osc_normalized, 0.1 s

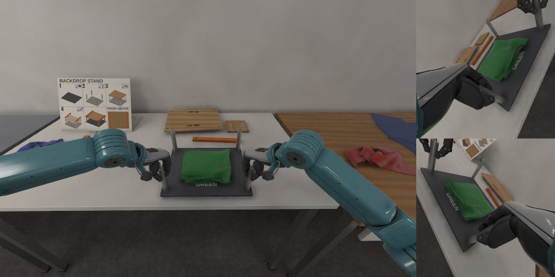R 553 -142 94, 3 5 -100, 90 43 5, 9, tips 14 32 124, 22 54 125, 3 60 125. L 551 154 94, 3 0 -100, -91 41 -2, 11, tips 15 -32 124, 22 -59 126, 3 -58 125. Base. Head 0 36. Camera 185 0 507, 81 0 -58, 0 -100 0

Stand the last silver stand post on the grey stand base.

[0.000, 0.000, 0.000, 0.000, 0.000, 0.000, 1.00, -0.003, -0.055, 0.025, 0.008, 0.022, 0.018, 0.000, 0.029, 0.011, 0.000, 0.000, 0.000, 0.000, 0.000, 0.000, 1.00, -0.013, 0.050, 0.025, 0.009, -0.036, 0.017, 0.001, -0.020, 0.012, 0.000, 0.000, 0.000, 0.000, 0.000]
